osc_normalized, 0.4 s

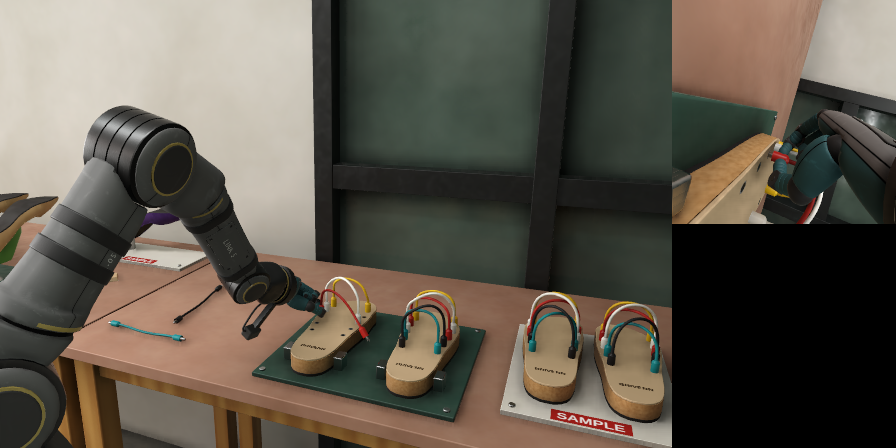R 605 -90 50, 48 -65 -59, 82 57 6, 0, tips 13 29 91, 16 46 93, 5 37 53. Base. Camera -234 -469 454, 89 38 -26, 39 -92 -1

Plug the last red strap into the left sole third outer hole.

[0.001, 0.002, -0.047, 0.000, 0.000, 0.000, 1.00, 0.000, 0.000, 0.000, 0.000, 0.000, 0.000, 0.000, 0.000, 0.000, 0.000, 0.000, 0.000]
